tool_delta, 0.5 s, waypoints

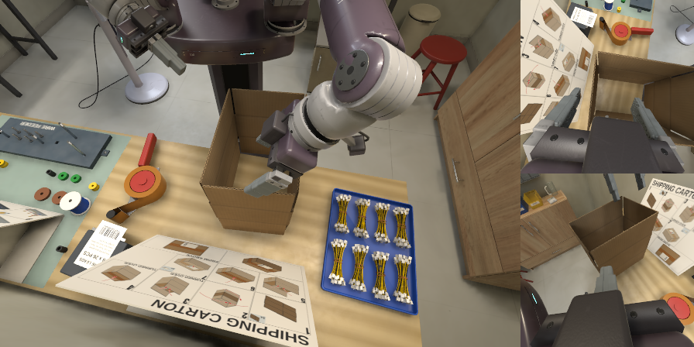R -187 350 468, 70 55 -46, -56 2 -83, 0. L -3 354 214, -51 85 9, 19 1 98, 94. Base. Camera 680, -1 88 48, 100 1 0

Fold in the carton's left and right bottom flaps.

R502499505500500500500 L495499499500500500500 B495486510
